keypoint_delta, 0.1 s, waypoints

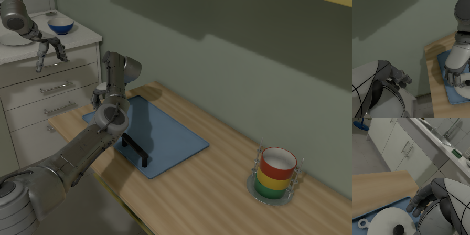R -250 764 1148, 0 100 0, -96 0 28, 53, tips 12 10 134, 25 80 135, 7 80 135, -11 80 131. L -431 559 1135, 0 100 0, -45 0 -89, 104, tips 9 10 133, 25 -112 135, 6 -113 135, -11 -113 131. Base. Camera 830, 4 56 83, 100 -7 0

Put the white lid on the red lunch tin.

R500500500496499502507499499t501507500i500500500m500500500r500500500 L500500500501500500501500500 B500500500
